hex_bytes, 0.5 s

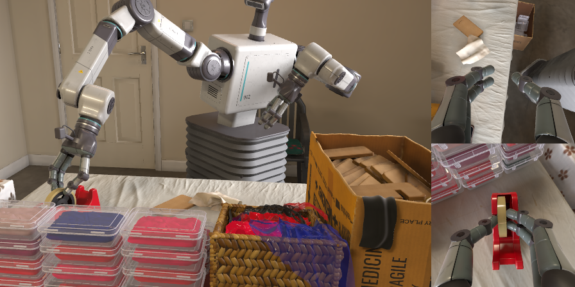R -365 383 919, -28 81 -52, -88 0 47, 12, tips 0 -16 145, 12 13 146, -12 12 147. L 153 286 1239, -58 81 5, 1 -5 100, 30, tips 0 24 145, 12 -23 146, -12 -23 147. Camera 504, 0 28 96, 100 -1 0

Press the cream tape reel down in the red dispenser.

7FA84280D800800800FFF800800800800800800800800800800800800800800800C2C800800800800800800800800800
